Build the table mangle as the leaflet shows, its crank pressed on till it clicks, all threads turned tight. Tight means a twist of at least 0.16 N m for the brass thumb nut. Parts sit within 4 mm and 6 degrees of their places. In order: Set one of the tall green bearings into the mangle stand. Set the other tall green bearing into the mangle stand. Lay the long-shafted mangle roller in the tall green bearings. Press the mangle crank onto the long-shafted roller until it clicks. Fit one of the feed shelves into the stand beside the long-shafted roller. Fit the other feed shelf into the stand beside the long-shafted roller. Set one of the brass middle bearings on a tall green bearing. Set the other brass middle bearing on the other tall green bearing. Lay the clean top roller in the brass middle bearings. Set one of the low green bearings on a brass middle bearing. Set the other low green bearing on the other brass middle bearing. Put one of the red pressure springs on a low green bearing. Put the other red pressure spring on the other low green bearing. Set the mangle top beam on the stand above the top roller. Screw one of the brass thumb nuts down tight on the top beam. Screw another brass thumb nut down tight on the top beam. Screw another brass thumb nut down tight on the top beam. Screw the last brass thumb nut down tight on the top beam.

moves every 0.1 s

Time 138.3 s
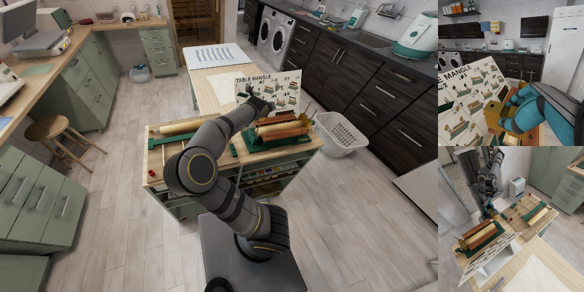C552 R546605388486571569598501520018t512522604i517553606m504554606e484563285 E487552

R501512500
R501511500
hold
hold
hold
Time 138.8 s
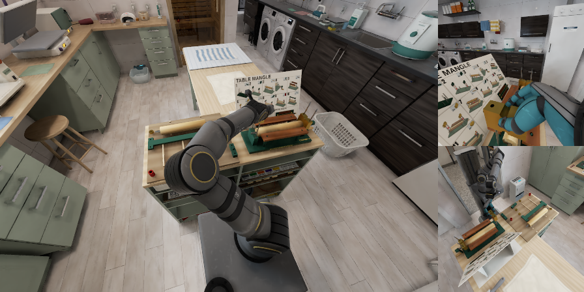C552 R546609388486571569598501520018t512522604i517553606m504554606e484563285 E487552

R501513500
R501528500
R501543500
R501547500
R502546499
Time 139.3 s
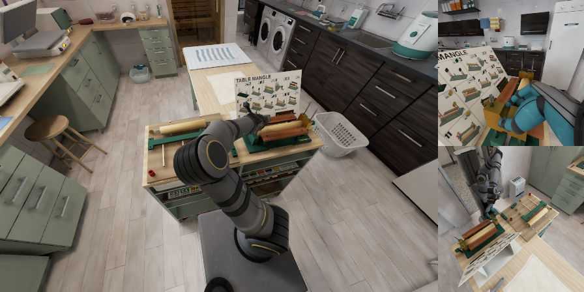C552 R546622389486571569598501520018t512522605i517553606m504553606e490559289 E487552

R501540499
R501530499
R500520500
hold
hold
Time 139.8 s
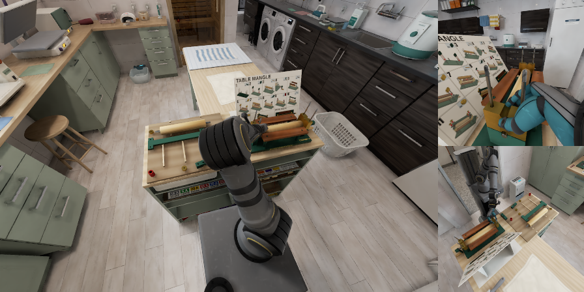C552 R546636389486571569598501519018t512522605i517552606m504553606e501554295 E487552

R501500499t505524491
hold
hold
R501500500t503519494i500488496m500494498
Rt501506499i500496499m500498499
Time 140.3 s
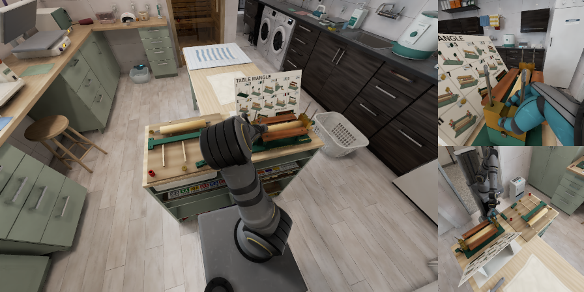C552 R546636388486571569598501520019t513522604i518552606m504553606e502554295 E487552

Rt499500500i500501500m500501500
Rt500499500
Rt500499500i499502500m500502500
Rt500498500i500502500m500503500
Rt500495500i500507500m500506500
Rt500490499i500512499m500511499
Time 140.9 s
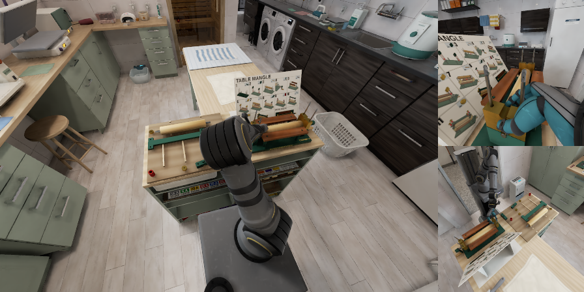C552 R546636388486571569598501520029t512517605i518558606m504558606e502554295 E487552

Rt500487499i500516499m500515499
Rt500485500i500517500m500517500
Rt500488500i500514500m500514500
hold
hold
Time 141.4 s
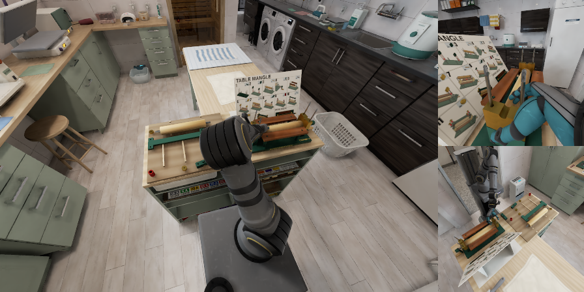C552 R546636388486571569598501520064t512501604i518578606m504578605e502554295 E487552

hold
R500498499
R502489491
R503479480
R499472468499497499500
R491470461497494497500
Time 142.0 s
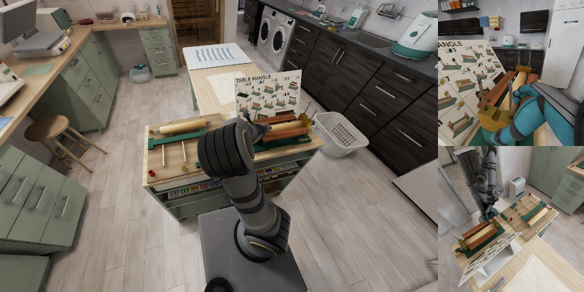C552 R547630382485571569598501520067t512499604i517579605m504579605e501551287 E487552

R472477464495489495500
R452485474494483493500
R441493489493478490500e465523461
R441497502492475488500e481515476
R440498514492474487500e489510491
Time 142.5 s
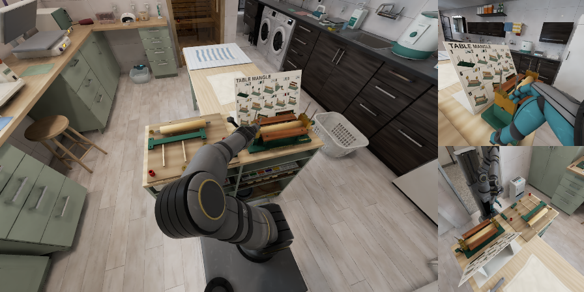C552 R529624372478579558590493542067t512499604i517579605m504579605e487557267 E487552

R437499521492473487500e493507500
R434500525493473487500e491508508
R433502528493474488500
R434505529494474488500
R437508531495474488500
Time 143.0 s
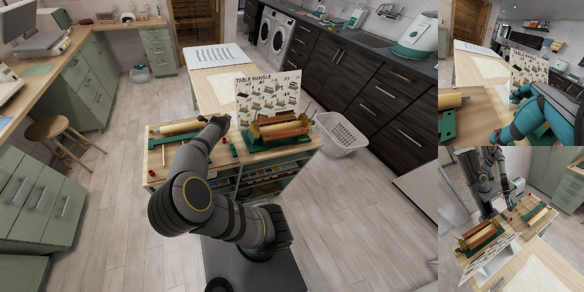C552 R497625382477590536559484579067t512499604i517579605m504579605e482562270 E487552

R439511533497473487500
R440513535498473487500
R440516536498472487500
R440517538498472487500
R440518539499472487500
